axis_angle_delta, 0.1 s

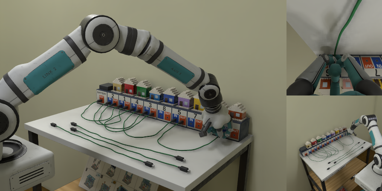R 755 -327 27, 53 0 -85, 68 59 43, 17, tips 0 14 126, -14 8 107, 6 8 146, 16 -19 81, -10 -4 146. Base. Camera -357 -831 504, 76 60 -27, 62 -78 2

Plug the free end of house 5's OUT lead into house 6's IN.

position: 0.0 0.0 0.0; gripper: 1.7; thumb: 0.0 1.4 -2.5; index: -0.6 -0.2 -1.4; middle: -0.8 -1.1 -0.6; ring: -0.3 0.2 1.1; little: 1.4 0.6 -0.7
base: 0.0 0.0 0.0
